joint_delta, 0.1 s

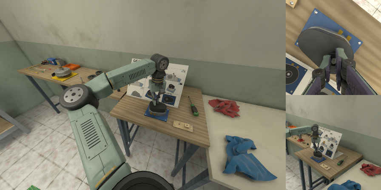R joints -46 104 76 104 72 99 105, 690 -76 952, 0 -2 -100, -23 97 -2, 7. Torso joints 615. Base. Camera 242 1 1357, 78 1 -62, 1 -100 0

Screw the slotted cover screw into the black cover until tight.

R496502501502497493451498 B500500500
